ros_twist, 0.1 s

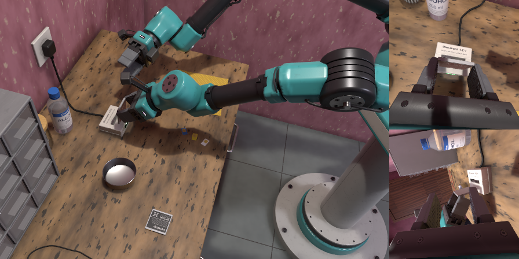R 895 -264 128, 70 64 -31, -20 -24 -95, 50. L 910 -138 88, 68 -35 -64, -46 -89 0, 53. Camera 950 558 853, -21 -60 -77, -97 22 9

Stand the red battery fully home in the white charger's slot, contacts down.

right_twist: {linear: {x: 0.000, y: 0.001, z: 0.000}, angular: {x: 0.00, y: 0.00, z: 0.00}}
right_gripper: {position: 0.050}
left_twist: {linear: {x: 0.036, y: -0.006, z: -0.001}, angular: {x: 0.02, y: -0.03, z: 0.04}}
left_gripper: {position: 0.045}
